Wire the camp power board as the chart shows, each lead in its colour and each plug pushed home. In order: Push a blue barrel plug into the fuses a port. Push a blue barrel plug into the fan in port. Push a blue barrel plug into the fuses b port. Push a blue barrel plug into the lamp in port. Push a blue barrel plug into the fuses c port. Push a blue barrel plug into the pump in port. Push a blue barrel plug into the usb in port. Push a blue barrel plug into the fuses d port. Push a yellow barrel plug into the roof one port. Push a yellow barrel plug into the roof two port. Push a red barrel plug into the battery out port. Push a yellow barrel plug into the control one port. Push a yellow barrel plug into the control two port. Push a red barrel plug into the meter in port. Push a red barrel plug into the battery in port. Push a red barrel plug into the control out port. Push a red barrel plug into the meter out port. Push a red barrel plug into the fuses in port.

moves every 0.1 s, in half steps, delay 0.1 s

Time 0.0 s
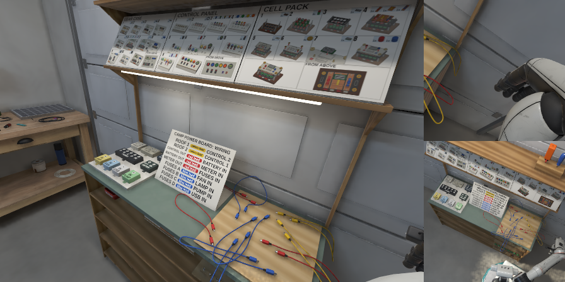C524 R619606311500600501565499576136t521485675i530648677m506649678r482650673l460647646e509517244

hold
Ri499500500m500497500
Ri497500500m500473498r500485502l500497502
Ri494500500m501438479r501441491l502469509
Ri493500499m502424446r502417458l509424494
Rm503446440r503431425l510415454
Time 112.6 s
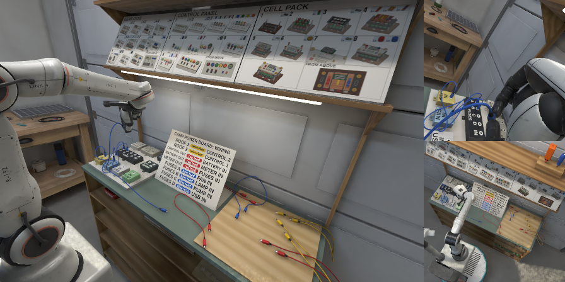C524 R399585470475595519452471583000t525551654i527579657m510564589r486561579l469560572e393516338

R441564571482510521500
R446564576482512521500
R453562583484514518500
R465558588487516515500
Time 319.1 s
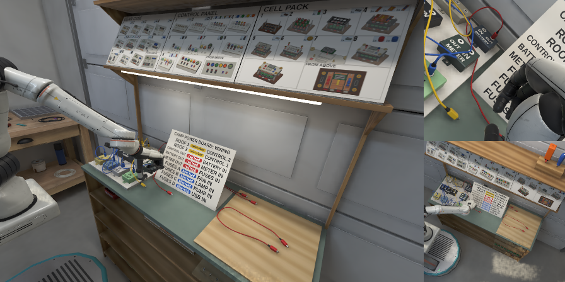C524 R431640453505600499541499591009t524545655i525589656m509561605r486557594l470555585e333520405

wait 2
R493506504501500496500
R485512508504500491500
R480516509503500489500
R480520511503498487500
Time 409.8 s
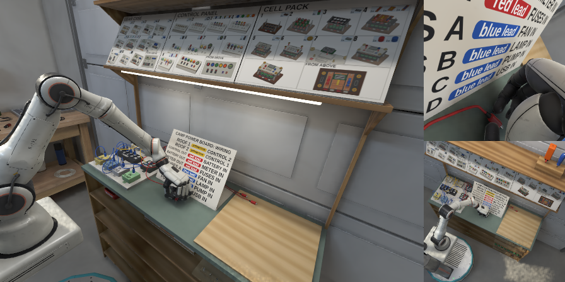C524 R468663437496596474598499482005t524548655i525586656m509562605r486557594l470556585e383529402

Rt500497500i500496500
Rt500500499i500498499l500500499
Rt501506497i501494497m500500496r500501496l500500497
Rt502512494i502491495r500500496l501500496
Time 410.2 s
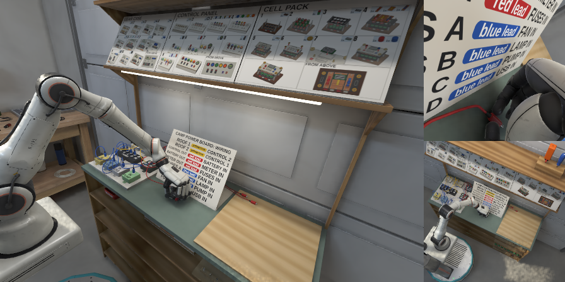C524 R468663437496596474598499482003t524548654i526583656m509562605r486557594l470556585e383529402

Rm500500495r500500496l501501496
Rt501511496i501491497m500500495r500500496l501501496
Rt501507498i501495499r500500496l501501496
Rt500504499i500498500m500500496r500501496
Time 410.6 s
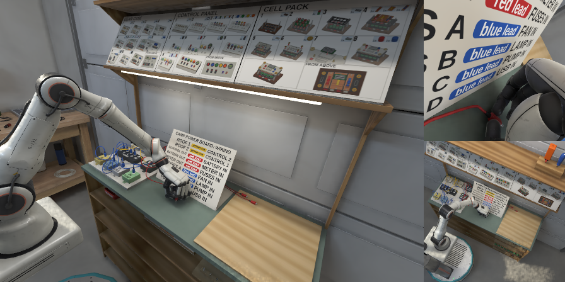C524 R468663437496596474598499482000t525551653i526581654m509562599r486557588l470556580e383529402

Rt501505498i501497499m500500496r500501496l500501497
R500496498t501507497i501494498m500500496r499501496l500501497
R498480499503498497500t501509497i501493497m500500496r499501496l500501497
R495460495505494495500t501507497i501494497m500501496l500501497
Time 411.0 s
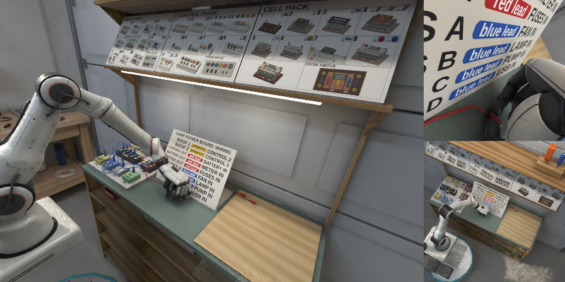C524 R468663437496596474598499483000t524551654i526581656m509562593r486558583l470558575e383529401

R484448485507484494500t501504498i500498499r500502498
R472452478507476494500m500502498l500501499
R459480469503470497500i500497499r500502499
R457512467500470502500t501506497i501495498r499502499
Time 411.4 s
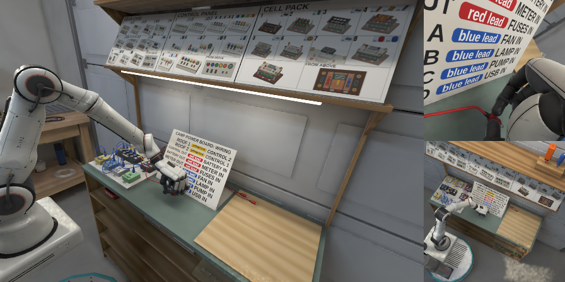C524 R465653434503598478600496494000t525551654i526582656m509563589r486560580l469559572e374523392

R470536477499476506500t501507497i501494497
R486544491498484507500t501508496i501493496
R495540497496492507500t501509495i501492496
R500528498497498505500t502511495i502491496
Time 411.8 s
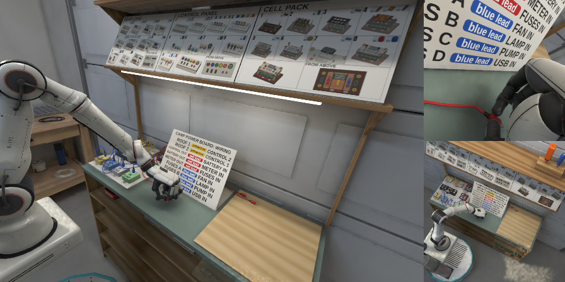C524 R459659430504597478599498512000t525551654i526581655m509564589r485561580l469559572e371521388

R500512498
Rt501508497i501494498
Rt501509497i501493498
Rt501510496i501491497
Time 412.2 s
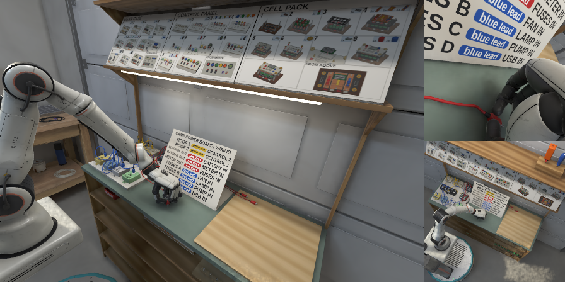C524 R459663430503597476599501513000t525552654i526581655m509564589r485561580l469559572e373522390

R500500500t502512495i502490496
hold
R500500498
hold
